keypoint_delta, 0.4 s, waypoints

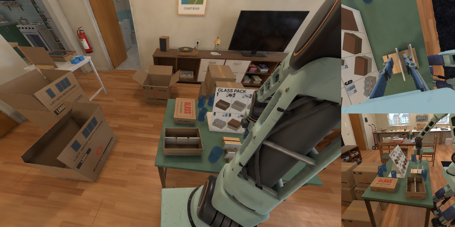R 412 535 325, 24 97 -2, -10 0 -99, 35. Base. Camera 666, 0 72 70, 100 0 0

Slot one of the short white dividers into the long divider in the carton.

R499528500500500492502501510
